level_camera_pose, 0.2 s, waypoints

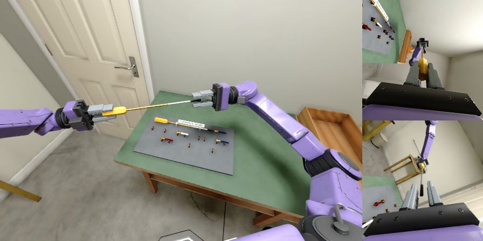R 54 342 423, -98 0 -20, -6 -96 27, 26. L -240 343 362, 98 0 21, -1 -100 6, 22. Base. Head -12 47. Camera 639, 0 73 68, 100 0 0
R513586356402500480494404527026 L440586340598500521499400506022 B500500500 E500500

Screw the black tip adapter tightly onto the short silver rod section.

R513585356 L440586340598500521498400507000
